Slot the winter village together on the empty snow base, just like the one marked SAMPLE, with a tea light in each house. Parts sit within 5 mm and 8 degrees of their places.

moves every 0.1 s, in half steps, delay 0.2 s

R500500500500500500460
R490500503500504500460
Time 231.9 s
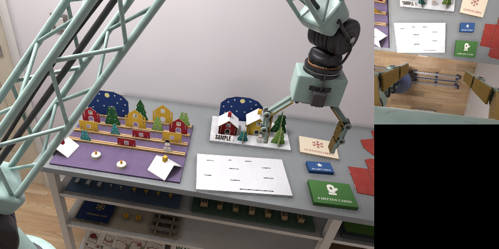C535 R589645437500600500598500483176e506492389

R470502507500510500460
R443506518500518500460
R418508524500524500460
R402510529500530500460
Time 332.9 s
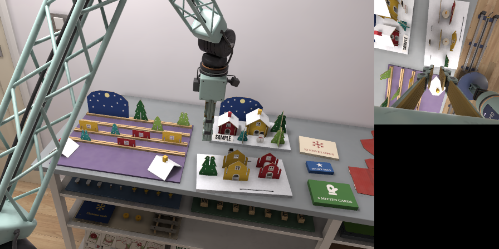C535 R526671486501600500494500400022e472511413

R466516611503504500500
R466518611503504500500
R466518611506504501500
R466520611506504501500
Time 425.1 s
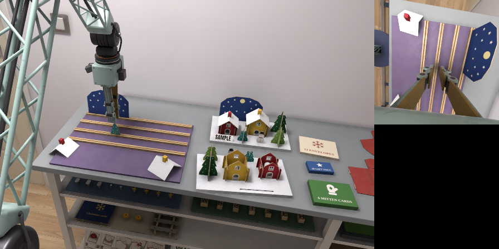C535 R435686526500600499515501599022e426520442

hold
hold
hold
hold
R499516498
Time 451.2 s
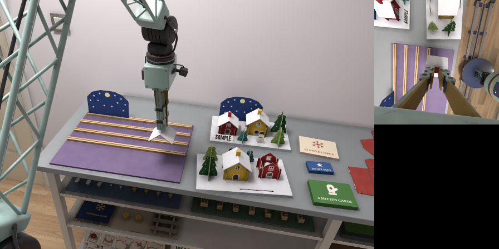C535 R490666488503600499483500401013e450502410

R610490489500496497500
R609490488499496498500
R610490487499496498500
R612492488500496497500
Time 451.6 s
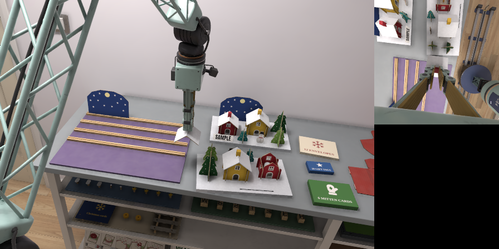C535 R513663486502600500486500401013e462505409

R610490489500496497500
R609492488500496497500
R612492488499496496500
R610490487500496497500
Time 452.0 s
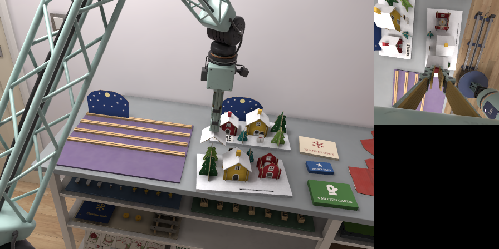C535 R536661483501600500489500401013e474509408

R609490488500496497500
R609492488500496497500
R608496491500496497500
R604512489499496498500
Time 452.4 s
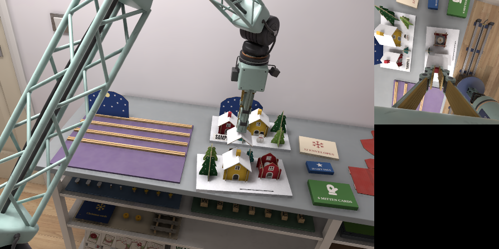C535 R559659480500600500492500400013e487515408

R597530489500496497500
R575558493
R549572495502498496500
R524580499
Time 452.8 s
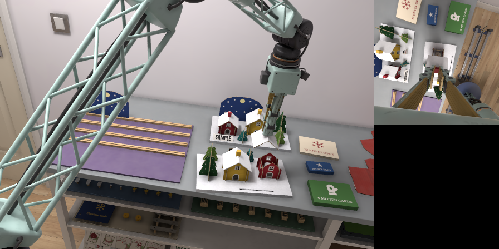C535 R581660478499600499495499400013e501525409

R510574500
R501556502500500497500
R498536501
R497518500
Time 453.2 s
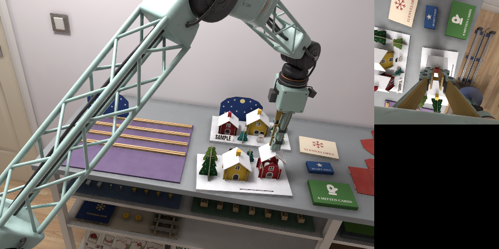C535 R588676477500600500496500400013e508533412

hold
hold
hold
hold
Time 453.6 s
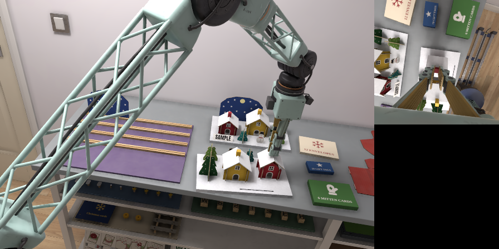C535 R588681477500600500496500400013e509535413

hold
hold
R500504500
R498510501
R498516501
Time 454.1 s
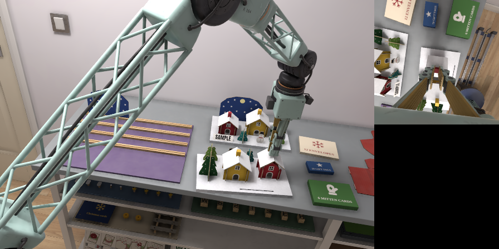C535 R588681477500600500496500400013e509535413

R500516500
R500514500
R500510500
hold
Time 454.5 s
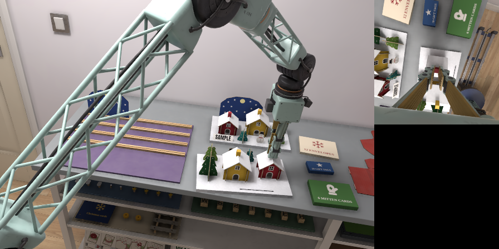C535 R587684477500600500496500400013e510536414

hold
R500502500500500500517
hold
hold
hold
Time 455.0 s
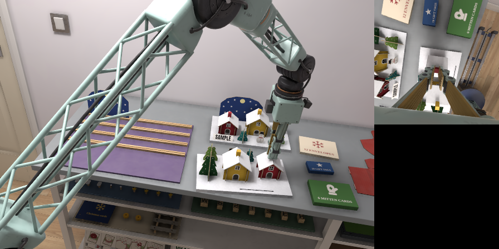C535 R587684478500600500496500400013e510537414

hold
hold
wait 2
R500482500
R497460500
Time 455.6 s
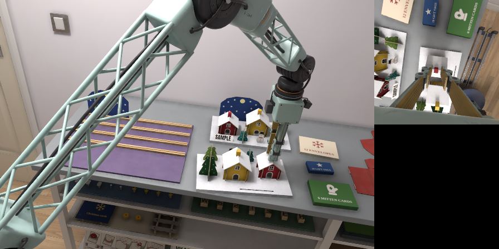C535 R587685478500600500496500400030e510537414

R486432505
R472420516500500500492
R446426528
R425444540498502501500
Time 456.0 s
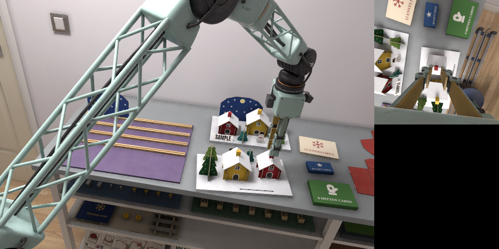C535 R586675478500600500496500400030e505530412

R409472546
R402492549498502501500
R402500549
R402500549500502503500
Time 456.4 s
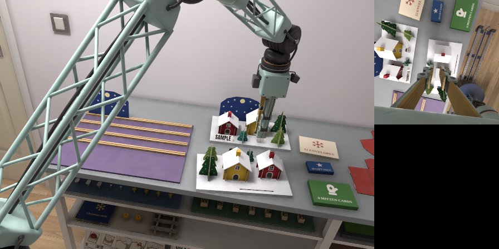C535 R572665485501600500495500400022e496525413

R402500549
R400498550501502502500
R399500549
R402500549501502504500
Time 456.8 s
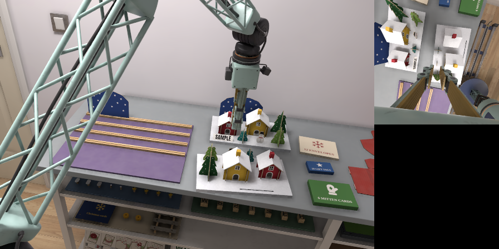C535 R551665496501600500494500400022e484521418

R403500551501502504500
R403500551
R400500550501502502500
R402500549
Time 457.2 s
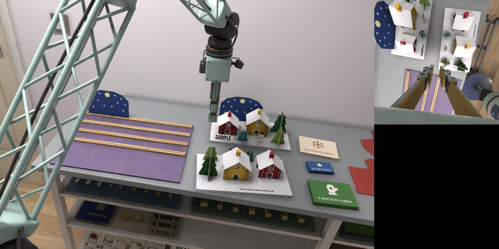C535 R530665506501600499492500400022e473518423

R402500549
R402500549501502504500
R402502549
R402500549
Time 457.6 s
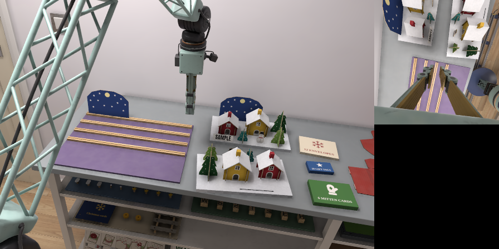C535 R509665517502600500491500400022e462517428

R402500549501502502500
R402500549
R400500550502502503500
R401500552
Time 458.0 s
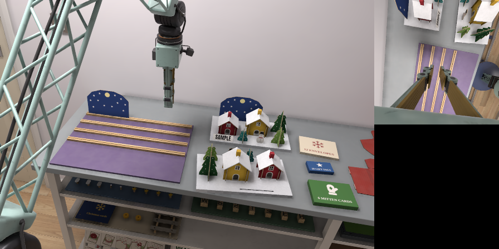C535 R488665527502600499489499401022e452518434

R402500549
R402502549500502503500
R402502549
R402502549502502503500
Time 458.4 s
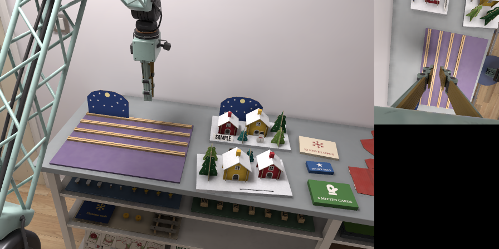C535 R467665538501600499488500401022e441520440

R402500549
R402500549
R403502551501502502500
R406500548
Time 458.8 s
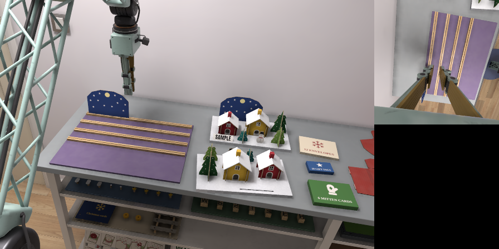C535 R446664548501600499487500401022e431524446

R417506543
R434516532
R463520518502502503500
R486524508
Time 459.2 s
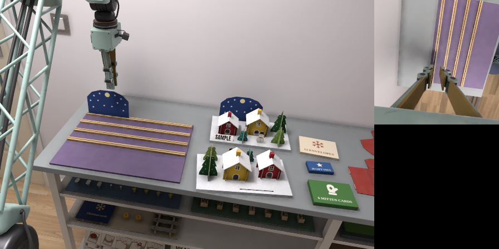C535 R427665558502600499486499401022e421530453

R498516501502500503500
hold
hold
hold
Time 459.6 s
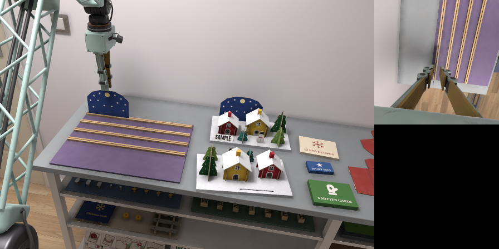C535 R422669561501600499485499401022e418533456

hold
hold
hold
R498516501
R497532500
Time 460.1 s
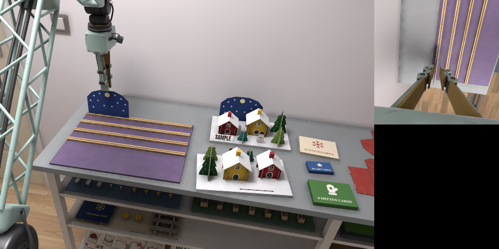C535 R422669561500600500485500401022e419532455

R497544500
R499542498
R500538500
R500530500
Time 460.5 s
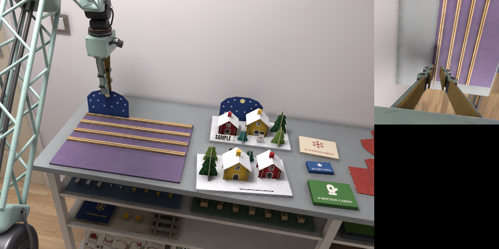C535 R421675561500600500485500401022e419534457

R500514500
hold
hold
R500498500500500500478
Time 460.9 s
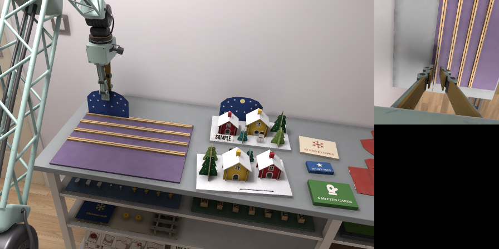C535 R421681561500600500485500401022e419537459

hold
hold
hold
hold
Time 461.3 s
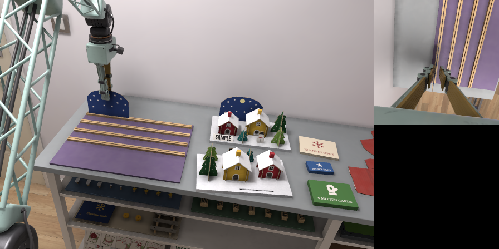C535 R421681561500600500485500401016e419536459

hold
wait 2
R500480500
R502458499
R511428492
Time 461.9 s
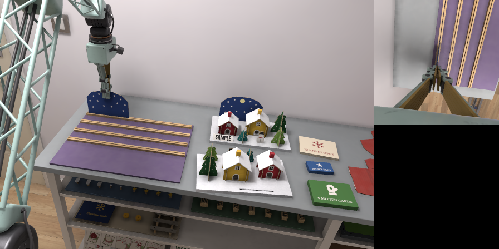C535 R421681561500600500485500401001e419536459

R527416482
R549420465498498501500
R568438451
R584462442
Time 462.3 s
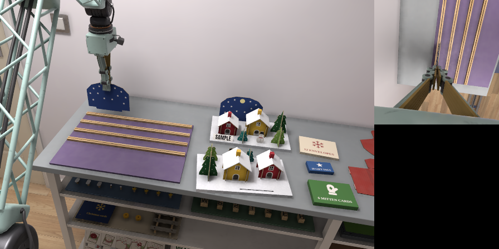C535 R424668559501600501485501401001e420530453

R590478437497498500500
R594488436
R595490433
R595490433496498498500
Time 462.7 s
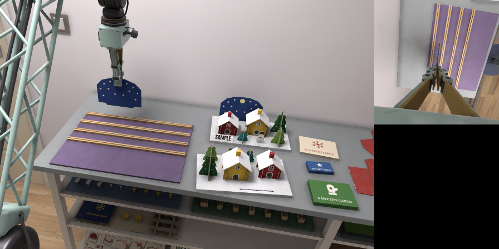C535 R440658548499600501487501401001e428520442

R593490434
R594490436498498497500
R593490434
R593490434498498497500
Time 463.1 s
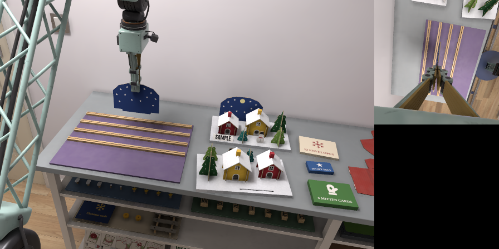C535 R462656532499600501488501401001e440512430

R593488434
R593490434496498498500
R593490434
R593490434
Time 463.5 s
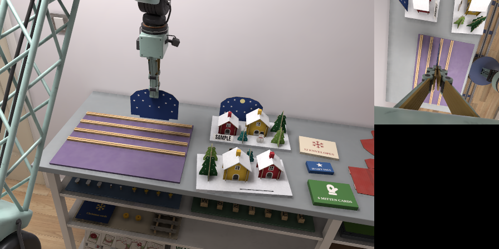C535 R479654520499600501489501401001e446509423

R595490436498498497500
R595492436
R593490434498498497500
R595490433
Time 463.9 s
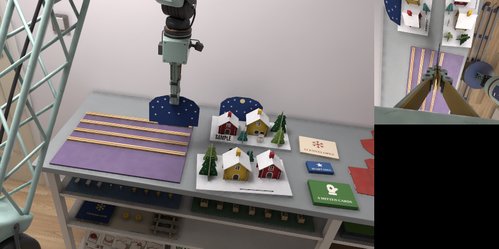C535 R499651506499600501491501400001e455506415

R593490434498498497500
R595492436496498498500
R593490434496498498500
R595490436
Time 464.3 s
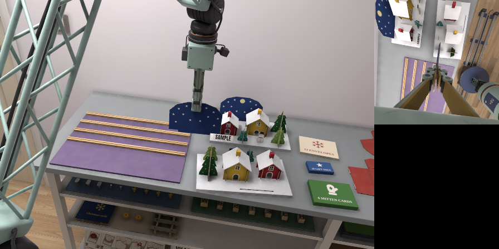C535 R519649492499600501492501400001e463504407

R595490436498498497500
R595492436
R593492434498498497500
R593490434
